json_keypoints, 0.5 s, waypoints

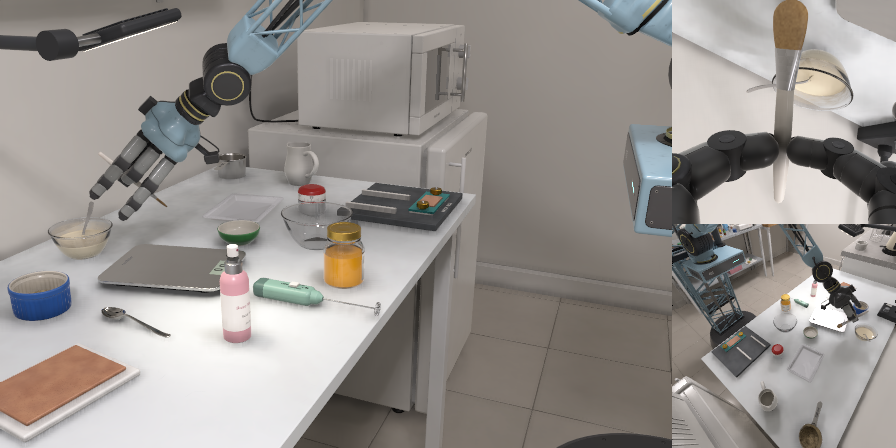R 1035 142 153, 73 12 -67, -36 91 -22, 5, tips 0 -16 159, 30 95 177, 0 12 160, -30 96 176. Camera 264 1147 492, 32 -89 -34, -94 -34 0
{"arm": {"points": [947.5, 126.8, 233.6, 1039.6, 130.3, 155.7, 1030.6, 153.1, 150.1], "thumb": [0.0, -16.3, 158.5], "index": [30.3, 94.6, 176.6], "middle": [0.0, 12.2, 159.7], "ring": [-30.3, 96.3, 176.0]}}

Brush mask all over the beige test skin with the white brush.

{"arm": {"points": [1012.9, 173.2, 230.0, 1119.4, 182.2, 174.7, 1115.4, 201.8, 173.7], "thumb": [0.0, -10.3, 154.7], "index": [30.3, 94.5, 176.7], "middle": [0.0, 3.1, 155.3], "ring": [-30.3, 96.7, 175.8]}}
